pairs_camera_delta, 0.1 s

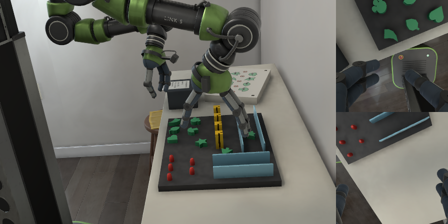R 106 30 952, 10 90 43, 92 8 -39, 126, tips 0 -75 146, 12 74 147, -12 74 147. L -32 -73 1375, 11 90 42, -53 41 -74, 37, tips 0 28 145, 12 -26 147, -12 -26 147. Base. Camera 656, -11 -90 -42

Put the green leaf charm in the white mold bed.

R: position x=+0 y=-2 z=+2 | L: position x=+0 y=-1 z=+2 rotation rx=-0.2 ry=+0.0 rz=+0.1 grip=+1 thumb thumb_x=+0 thumb_y=+0 thumb_z=+0 index index_x=+0 index_y=+0 index_z=+0 middle middle_x=+0 middle_y=+0 middle_z=+0 | base forward=-6 left=+29 turn_left=-5.8
